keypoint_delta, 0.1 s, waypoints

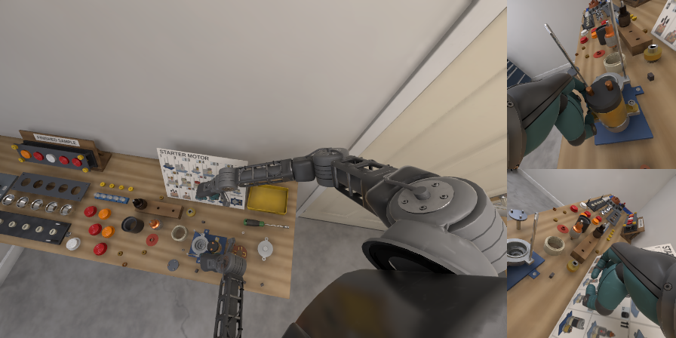R -198 854 258, 0 100 -1, -100 0 3, 5, tips 18 32 106, 18 62 108, 6 43 74, -10 40 66. L -181 960 24, -2 99 15, 99 0 10, 0, tips 14 -37 106, 23 -57 108, 6 -44 70, -10 -41 62. Base. Camera 1027, 0 90 43, 100 0 0

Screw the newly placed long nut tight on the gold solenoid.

R500500499496499500505499500t500500500i500500500m500500500r500500500 L500501499t494498500i504502499m500500500r500500500 B500500500
